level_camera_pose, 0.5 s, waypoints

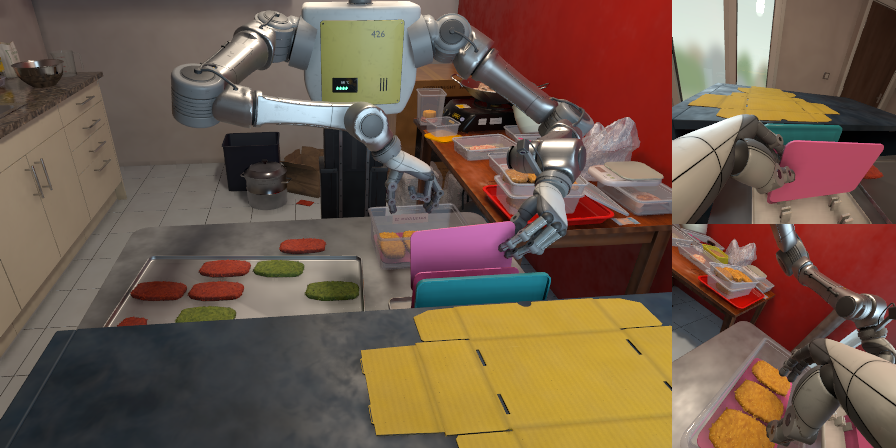R 166 489 965, 0 100 0, 100 0 10, 65, tips 12 11 134, 26 91 135, 7 92 136, -11 43 71. L 313 463 743, -69 70 -19, -15 12 98, 0, tips 18 -45 134, 27 -58 135, 7 -58 135, -11 -44 66. Base. Camera 614, 0 48 87, 100 1 0
R542622491500600500600500510065t500500500i500500500m500500500r500500500 L578616436431570481485512598000t500500500i500500500m500500500r500500500 B500500500

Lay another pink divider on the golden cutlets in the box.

R542622491501600500600499510065t500501500 L578608436431570481486512598000t505461478i494518491m498520488r500499495
